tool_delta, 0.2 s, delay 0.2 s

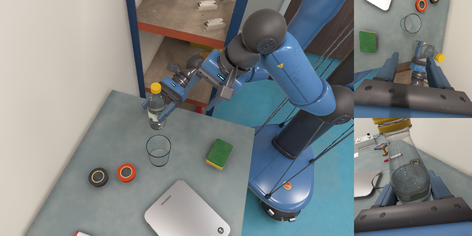R -51 629 428, -65 26 -71, -74 0 68, 63. L 78 458 361, -39 92 6, -81 -37 46, 60. Camera 1540, 4 84 54, 100 -4 0

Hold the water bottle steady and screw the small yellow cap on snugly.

R515585552479500505495 L507495495495502500500
